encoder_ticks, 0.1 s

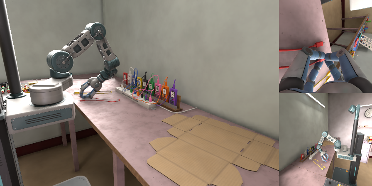R joints -53 49 47 115 -40 59 -82, 302 280 28, -71 28 -64, -16 82 54, 3, tips 0 -13 152, 7 0 151, 0 9 153, -23 0 158. Torso joints 574. Base. Camera -42 -921 416, 54 79 -30, 83 -56 1
1442,2605,2578,3358,1588,2717,1117,3,0,-13,152,7,0,151,0,9,153,-23,0,158,574,0,0,2048

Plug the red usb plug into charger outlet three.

1441,2605,2579,3358,1591,2716,1117,0,0,4,141,-18,0,130,0,-18,130,19,0,127,574,0,0,2048
